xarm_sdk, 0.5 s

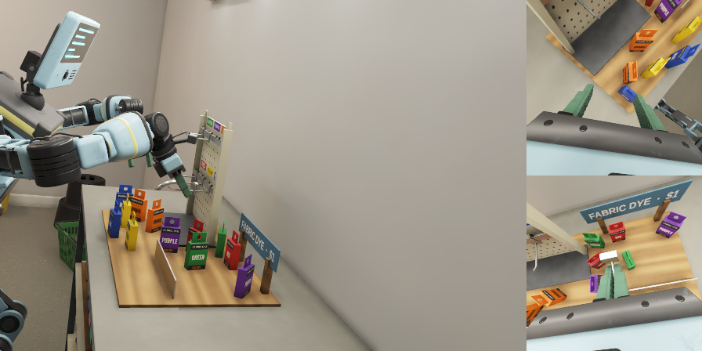R 597 -267 1061, 58 8 -81, 13 -99 0, 3. L 471 186 1029, 28 -39 -88, -79 -61 2, 72. Base. Camera 438 -1658 1420, 25 95 -19, 96 -22 17
right.set_servo_cartesian([597.0, -267.2, 1060.7, -179.9, -35.5, 7.7])
right.set_gripper_position(23)
left.set_servo_cartesian([470.8, 186.3, 1029.1, 178.8, -28.6, -51.5])
left.set_gripper_position(556)
base.move(0.0, 0.0, 0.0)

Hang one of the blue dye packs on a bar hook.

right.set_servo_cartesian([619.6, -167.4, 1129.4, -179.9, -35.6, 7.7])
right.set_gripper_position(0)
left.set_servo_cartesian([440.6, 154.1, 999.9, 178.9, -33.1, -73.1])
